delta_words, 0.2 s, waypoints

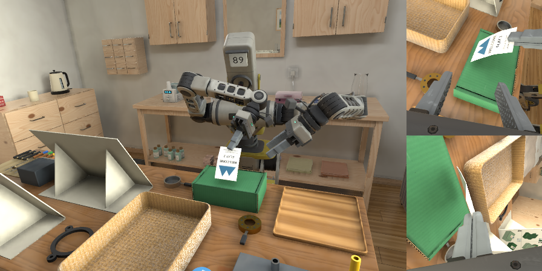R 75 369 865, -55 64 -54, -26 -75 -61, 0. L 187 340 764, -75 64 17, 22 0 97, 60. Base. Camera 559, -2 35 94, 100 6 0

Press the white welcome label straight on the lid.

R left 2 down 11 away 2 tipaway 0 L right 0 B500500500
